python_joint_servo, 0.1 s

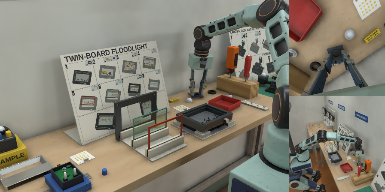R joints 51 53 44 71 -39 63 -158, 602 -296 32, 11 -6 -99, 46 89 0, 32. Torso joints 232. Base. Camera -226 703 483, 73 -59 -35, -63 -77 0
arm.servo_j([0.895, 0.918, 0.766, 1.246, -0.679, 1.094, -2.766])
arm.gripper.move(0.032)
torso.move(0.232)
base.move(0.000, 0.000, 0.000)

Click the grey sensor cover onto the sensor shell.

arm.servo_j([0.896, 0.911, 0.770, 1.242, -0.674, 1.105, -2.770])
arm.gripper.move(0.000)
